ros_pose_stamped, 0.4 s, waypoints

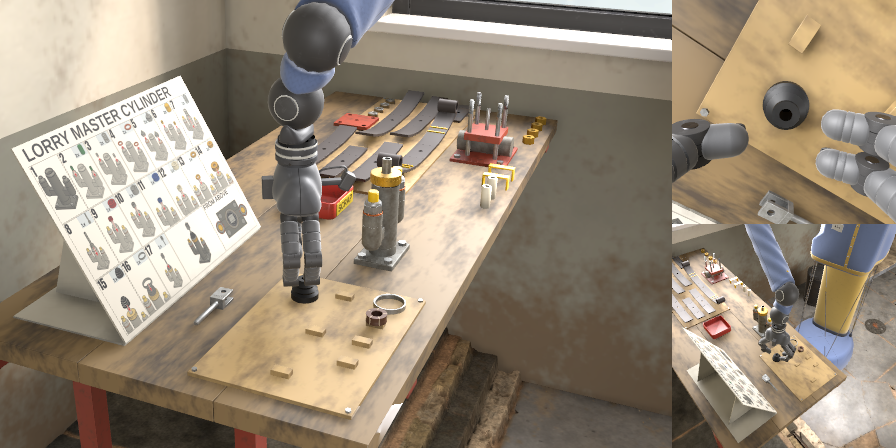R 856 -6 45, -1 -2 -100, -17 99 -2, 48, tips 0 -36 159, 15 35 160, -15 35 160. Base. Camera 775 1106 629, 2 -91 -41, -100 -3 2
pose: {position: {x: 0.8562, y: -0.0063, z: 0.0454}, orientation: {x: 0.086, y: -0.996, z: 0.008, w: 0.004}}
gripper: {position: 0.0484}
thumb: {thumb_x: 0.0000, thumb_y: -0.0363, thumb_z: 0.1585}
index: {index_x: 0.0152, index_y: 0.0346, index_z: 0.1599}
middle: {middle_x: -0.0152, middle_y: 0.0345, middle_z: 0.1597}
base: {forward: 0.0000, left: 0.0000, turn_left: 0.000}

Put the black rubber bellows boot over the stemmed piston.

pose: {position: {x: 0.8586, y: -0.0027, z: 0.0425}, orientation: {x: 0.086, y: -0.996, z: 0.007, w: 0.002}}
gripper: {position: 0.0491}
thumb: {thumb_x: 0.0000, thumb_y: -0.0362, thumb_z: 0.1588}
index: {index_x: 0.0152, index_y: 0.0351, index_z: 0.1600}
middle: {middle_x: -0.0152, middle_y: 0.0349, middle_z: 0.1598}
